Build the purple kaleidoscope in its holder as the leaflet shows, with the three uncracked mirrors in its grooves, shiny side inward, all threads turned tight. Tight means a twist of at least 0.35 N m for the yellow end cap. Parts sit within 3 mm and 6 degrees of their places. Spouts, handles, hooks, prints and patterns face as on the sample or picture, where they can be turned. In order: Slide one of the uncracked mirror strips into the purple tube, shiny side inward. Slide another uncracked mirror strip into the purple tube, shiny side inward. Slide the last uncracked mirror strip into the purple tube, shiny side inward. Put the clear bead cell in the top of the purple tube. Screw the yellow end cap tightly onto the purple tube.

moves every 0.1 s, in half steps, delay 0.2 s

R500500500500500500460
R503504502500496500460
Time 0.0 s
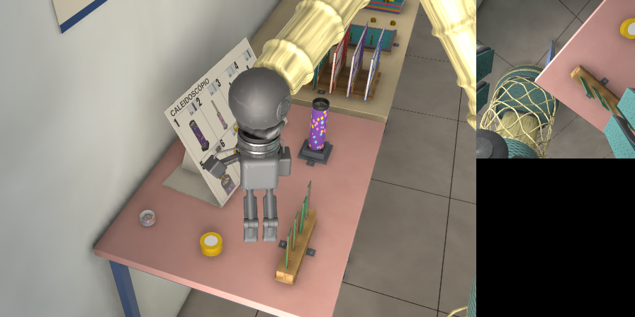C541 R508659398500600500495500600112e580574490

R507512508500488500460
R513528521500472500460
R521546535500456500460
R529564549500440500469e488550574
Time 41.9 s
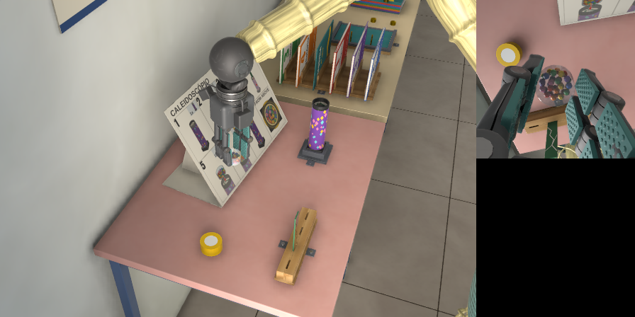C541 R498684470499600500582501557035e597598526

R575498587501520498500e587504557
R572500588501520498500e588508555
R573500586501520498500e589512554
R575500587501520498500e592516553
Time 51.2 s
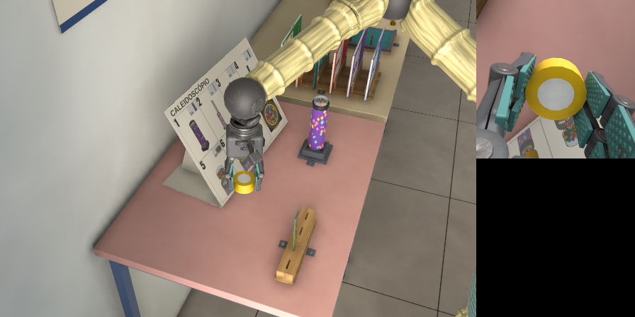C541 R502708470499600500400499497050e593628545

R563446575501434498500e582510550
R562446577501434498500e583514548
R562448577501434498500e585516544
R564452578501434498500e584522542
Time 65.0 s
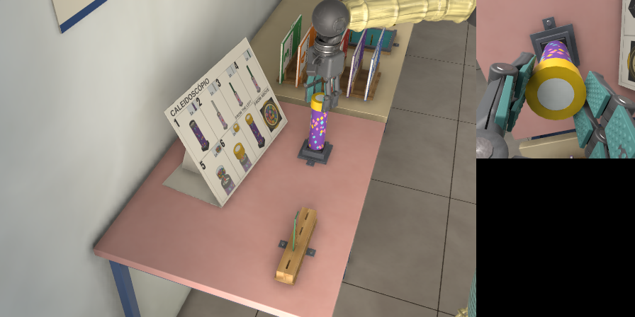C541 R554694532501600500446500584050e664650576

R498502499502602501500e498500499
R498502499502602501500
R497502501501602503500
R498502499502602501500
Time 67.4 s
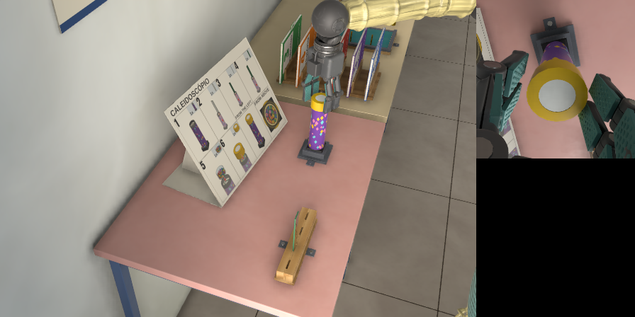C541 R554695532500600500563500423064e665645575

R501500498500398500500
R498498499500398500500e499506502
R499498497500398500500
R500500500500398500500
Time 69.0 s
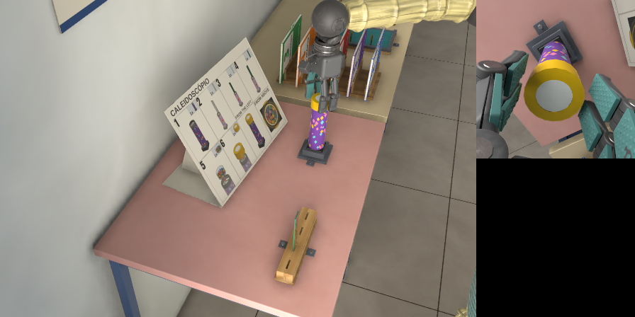C541 R553694532500600500464500593064e664649576

R501500498500398500500
R500500500500398500500
R498498499500398500500
R499498497500408500500
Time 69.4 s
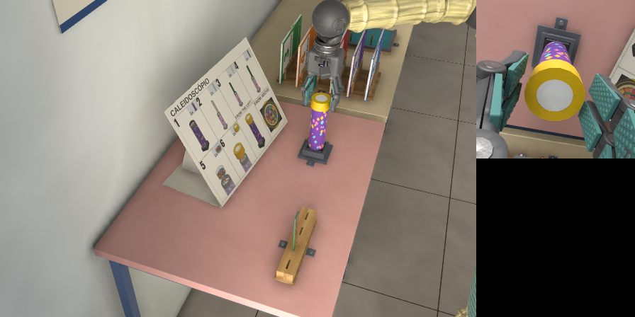C541 R554694532500600500410500543064e664651576

R501500498500434500500
R500500500500462500500
R500500500500484500500
hold
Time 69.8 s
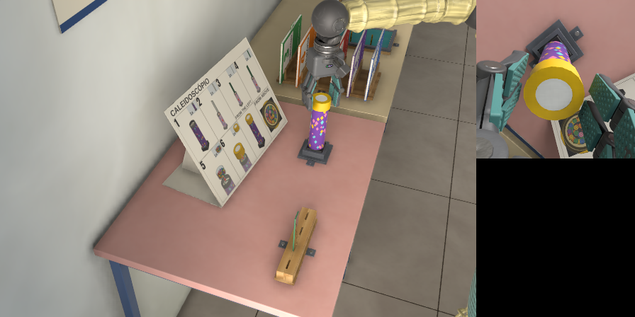C541 R554694532500600500404500470064e664651576

hold
R499498497502500501480
Re499508502
R501498498500500500500
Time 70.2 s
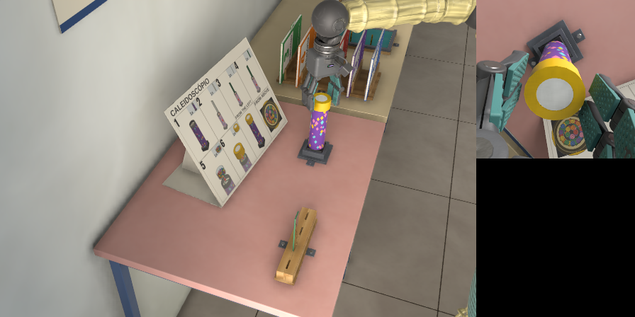C541 R554694532500600500407500464064e664651576

hold
hold
R501500498500500500493
R499500497500500500504
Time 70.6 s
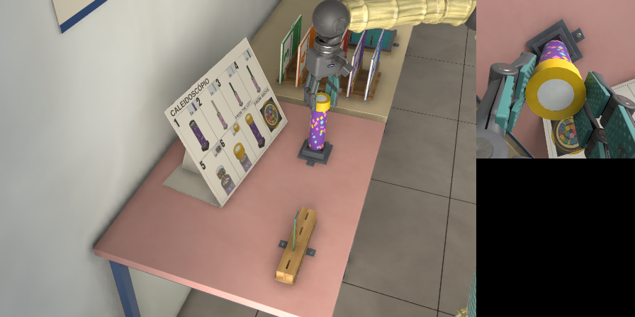C541 R554694532500600500407500463050e664652576

hold
hold
hold
hold
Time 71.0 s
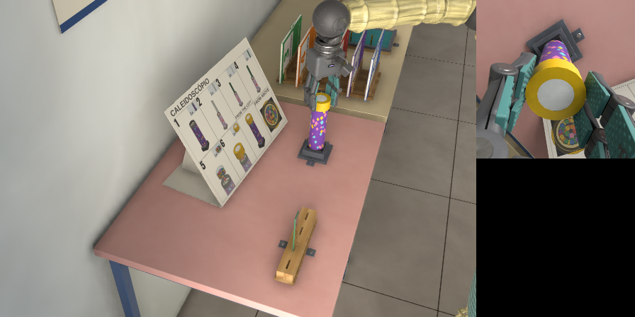C541 R554694532500600500407500463050e664652576

R500500500500518500500
R500500500500540500500
R501500498500570500500
R499500497500592500500
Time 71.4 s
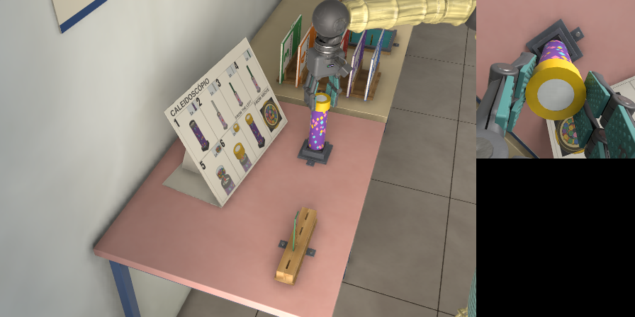C541 R554694532500600500404500472050e664652576

R499500497500602500500e500498500
R498500499498602499500
R498500499497602501500
R499500497499604502500
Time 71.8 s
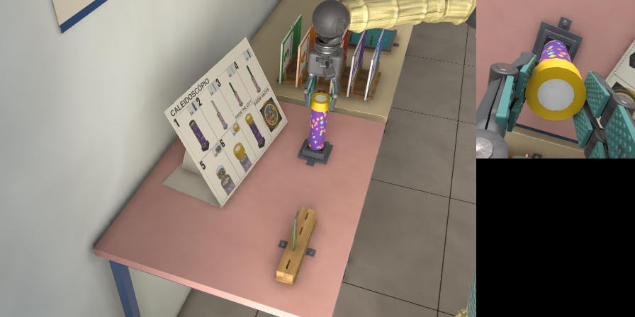C541 R554694532500600501408500538050e664651576

R499502497499604502500e503498499
R499500497499602502500
R498500499499602502500
R498502499499602502500e506500501
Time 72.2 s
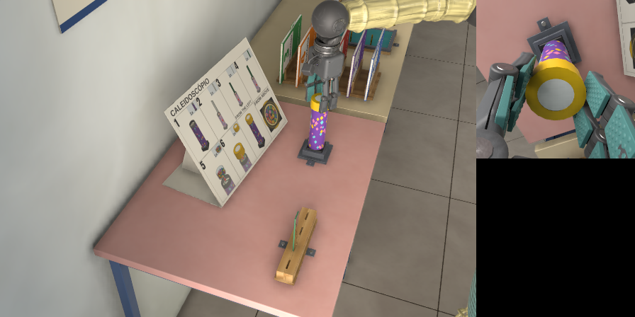C541 R554694532501600501460500591050e664649576

R498502499499604502500
R498502499500604504500e506504501
R498502499500602504500
R500502500500600504500
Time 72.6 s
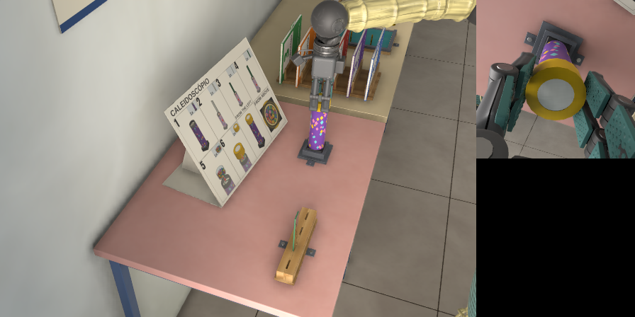C541 R554695532501600501525499597050e664648575

R498502499499586502500
R498502499499558502500
R498502499499534502500e503508502
R498502499501520503500
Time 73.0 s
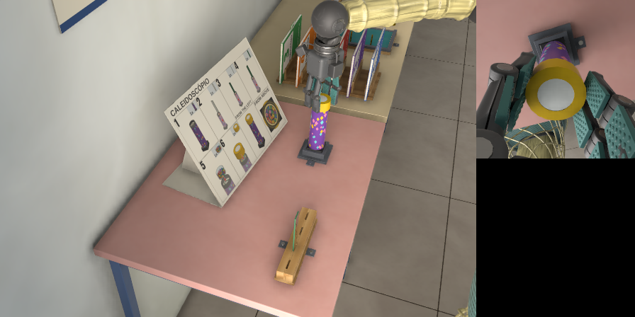C541 R554695532501600500583499555050e664647575

hold
R498502499499508502500
hold
hold
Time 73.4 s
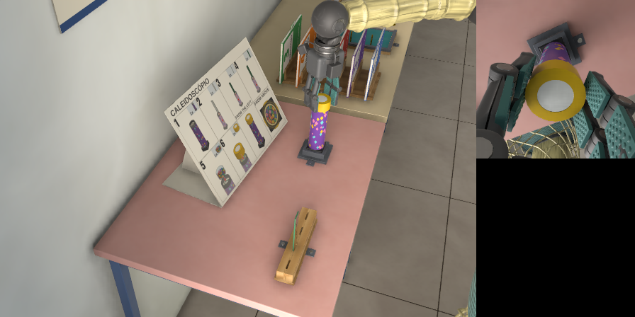C541 R554695532501600501588499548050e664647575

R500502500499506502522
hold
R499500497499506502500
hold
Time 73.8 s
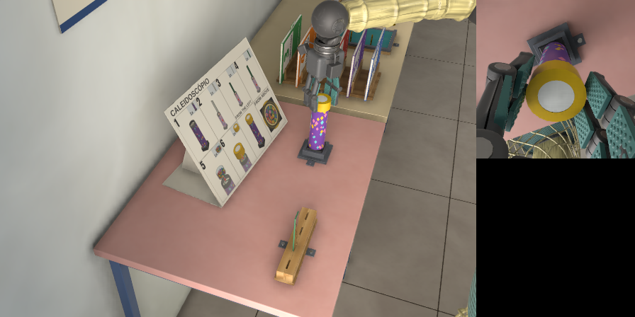C541 R554695532501600501588499547060e664647575

R501492498
R500482500
R501462498
R505438496
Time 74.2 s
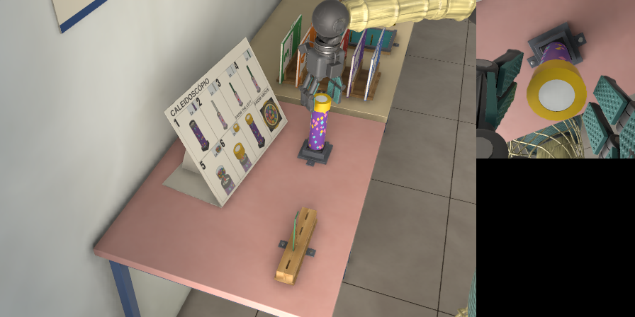C541 R554694532500600500589500545072e665647575

R517422491
R533418487
R541428484
R536446486e516500500
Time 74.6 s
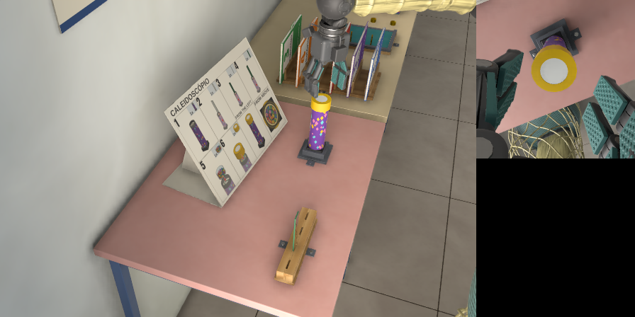C541 R556680531500600500589500545072e666644574

R522468490
R510484494
R506492497
hold
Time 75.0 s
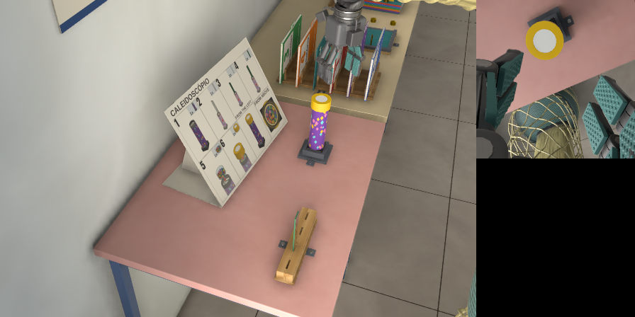C541 R562670529500600500589500545072e669643574

hold
R498500499
hold
hold
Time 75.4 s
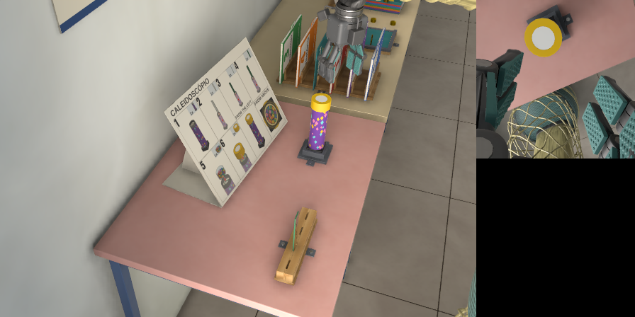C541 R563670529500600500589500545072e670643574

hold
hold
hold
hold
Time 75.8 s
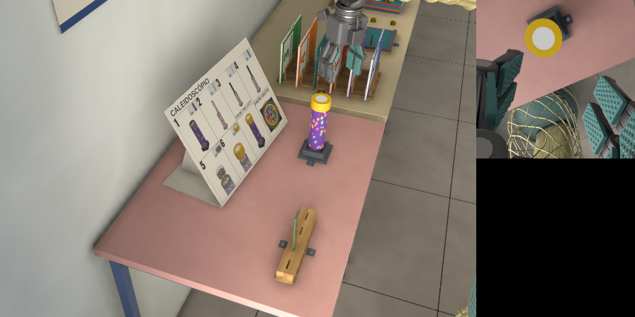C541 R563670529500600500589500545072e670643574

hold
hold
hold
hold
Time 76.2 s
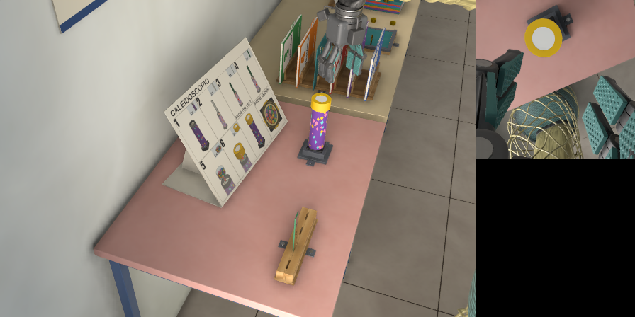C541 R563670529500600500589500545072e670643574

done
